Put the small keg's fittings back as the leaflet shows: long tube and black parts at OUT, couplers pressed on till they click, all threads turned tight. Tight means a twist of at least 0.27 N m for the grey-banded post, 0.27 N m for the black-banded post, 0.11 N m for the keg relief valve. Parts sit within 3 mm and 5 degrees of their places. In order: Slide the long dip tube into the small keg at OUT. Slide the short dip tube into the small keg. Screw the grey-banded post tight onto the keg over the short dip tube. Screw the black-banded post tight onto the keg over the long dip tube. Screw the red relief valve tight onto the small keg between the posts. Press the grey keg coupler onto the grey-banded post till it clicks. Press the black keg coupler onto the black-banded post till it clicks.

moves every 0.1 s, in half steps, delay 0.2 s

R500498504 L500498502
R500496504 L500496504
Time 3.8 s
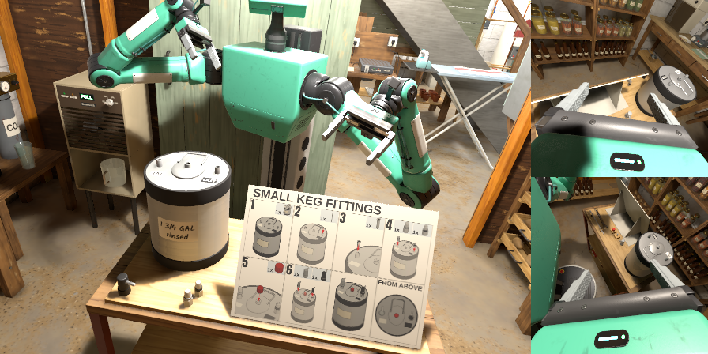C531 R456563517547566441452463421110e359586560 L547587425437548439426486565110e626639479

R500490502e500494500 L500490504e500490500
R500482502e500486500 L498480502e500482500
R500474504e500478502 L498472502e500474500
R498468504e500472502 L500466504e500468500
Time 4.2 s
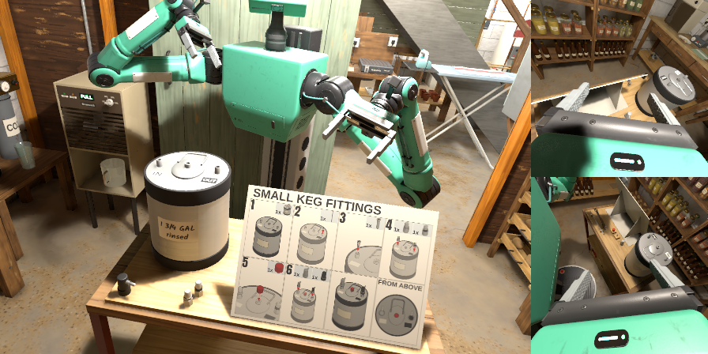C531 R456562517547566441451463421110e360585559 L548585425437548439426486565110e626638479

R498460504e500464500 L500458504e502460500
R500452502e500456498 L500450504e502452496
R500446502e502450498 L500444502e503446492
R500448504e500454498 L500448502e503448494
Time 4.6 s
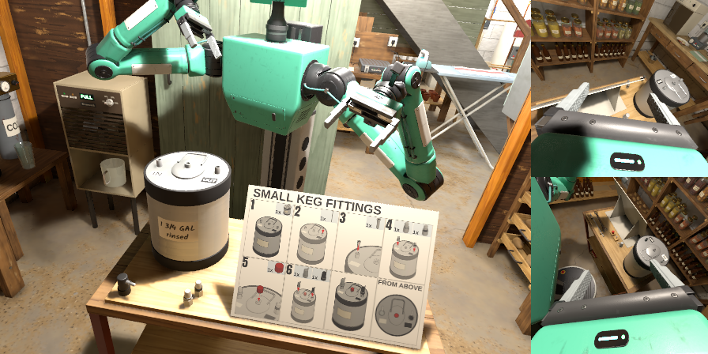C531 R456554518547566441451463421110e360579559 L547577425437548439426486565110e626631478

R500454504e500460500 L500456504e502456500
R500458504e500462500 L500458504e500460502
R500458502e500462502 L500456502e500458500
R498458502e500462502 L498456502e500458500
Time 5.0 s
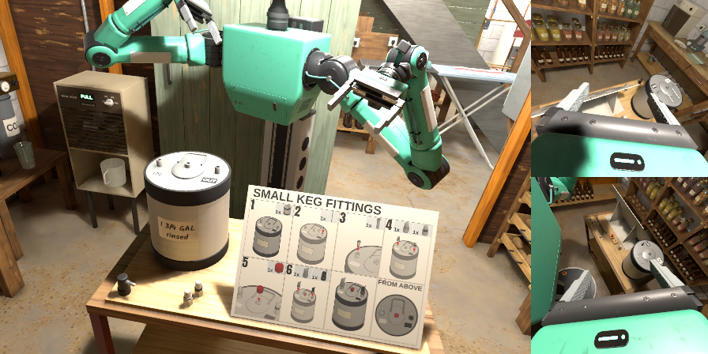C531 R457543517547566441452463421110e360568559 L548567425437548439426486565110e627620477

R498456504e500460502 L498456504e500456500
R500454504e500458500 L500454504e500456500
R500454504e500458500 L500452504e502454498
R500458504e500462500 L500456502e500458500
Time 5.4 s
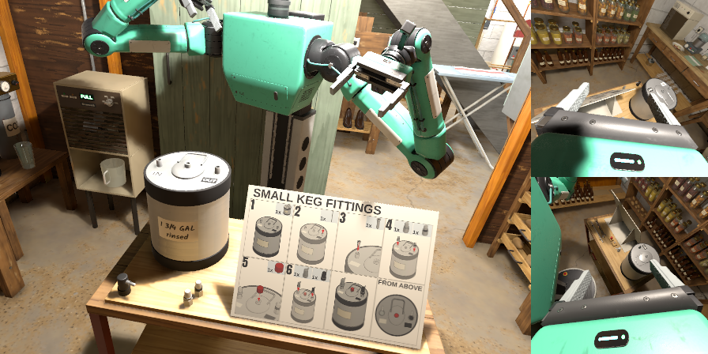C531 R456534517547566441451463421110e360559559 L547557425437548439426486565110e627611477

R500458502e500462500 L500456502e500458500
R500458502e500462502 L500458504e500458502
R498456504e500460502 L500456504e502456500
R498458504e500462502 L498458504e500458500
